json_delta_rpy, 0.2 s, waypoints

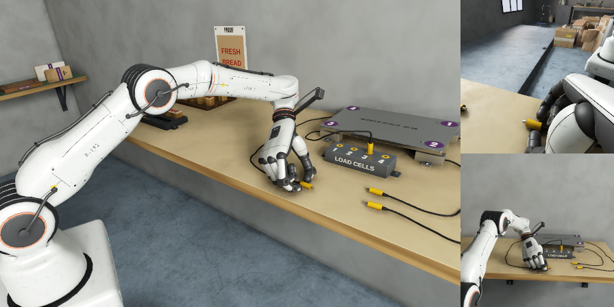R 690 -77 -1, 18 -48 -86, -93 -36 0, 12, tips 25 43 154, 25 90 156, 9 62 105, -14 57 94, -30 55 85. Camera 235 -638 475, 36 81 -45, 89 -45 -9

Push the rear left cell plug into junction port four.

{"arm": {"position": {"x": 0.0, "y": 0.5, "z": -1.8}, "grip": 0.03, "thumb": {"thumb_x": 0.0, "thumb_y": 4.6, "thumb_z": 0.0}, "index": {"index_x": 0.0, "index_y": -4.7, "index_z": 0.0}, "middle": {"middle_x": -0.1, "middle_y": 0.0, "middle_z": 0.2}, "little": {"little_x": -0.3, "little_y": 0.0, "little_z": 0.2}}}
